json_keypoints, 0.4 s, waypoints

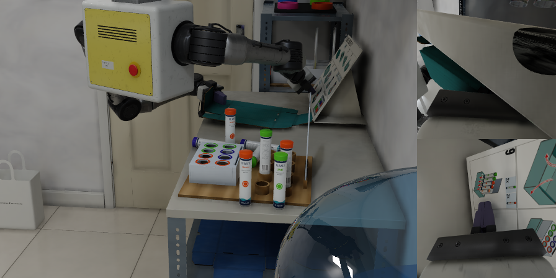R 804 -191 919, 74 -21 -64, 44 -57 69, 0. L 506 39 909, -23 -96 -16, 97 -23 1, 0. Base. Camera -1293 -1208 1528, 76 56 -34, 59 -81 0
{"right": {"points": [716.1, -165.7, 996.0, 800.1, -185.8, 912.1, 808.8, -197.2, 926.0]}, "left": {"points": [533.4, 154.4, 927.8, 515.7, 36.8, 909.0, 496.3, 41.5, 908.9]}, "base": [0.0, 0.0, 0.000]}

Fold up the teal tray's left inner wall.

{"right": {"points": [719.6, -174.3, 991.3, 802.8, -193.1, 906.0, 813.7, -207.2, 923.4]}, "left": {"points": [526.3, 149.7, 927.9, 509.8, 32.0, 908.7, 490.3, 36.5, 908.5]}}
